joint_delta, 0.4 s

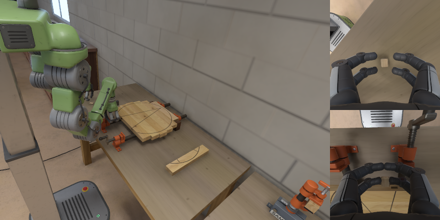R joints -43 -11 35 94 104 165 57, 341 42 98, 1 -1 -100, -1 100 -1, 0, tips 18 -8 130, 18 5 130, -18 16 131, -18 -16 131. L joints 47 -14 48 70 133 129 -45, 346 479 39, 0 0 -100, 67 74 -1, 31, tips 18 24 131, 18 -24 130, -18 -24 131, -18 24 130. Torso joints 756. Base. Camera -71 -864 807, 59 62 -52, 77 -63 13

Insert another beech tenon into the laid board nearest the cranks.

R462557436506525484565500t500502499i500498499m500496498r500504498 L498497501503499499502501i500500500m500500500r500500500 B500500500
